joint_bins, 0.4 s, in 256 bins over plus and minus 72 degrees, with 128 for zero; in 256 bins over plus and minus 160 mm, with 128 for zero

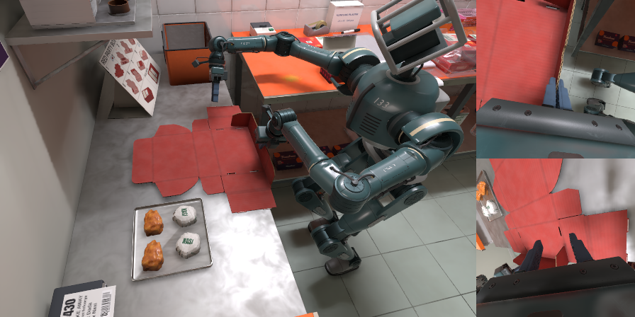R joints 94 50 -87 63 -62 80 16, 592 -295 922, 16 52 -84, -1 -85 -53, 53. L joints 85 21 -84 100 -96 69 -12, 449 -54 858, 13 -42 -90, -99 -1 -14, 3. Torso joints 267. Base. Camera 726 698 1588, -17 -68 -71, -98 21 3

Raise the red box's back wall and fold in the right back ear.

116 111 136 84 138 127 100 162 128 131 123 141 108 123 140 0 128 128 128 128
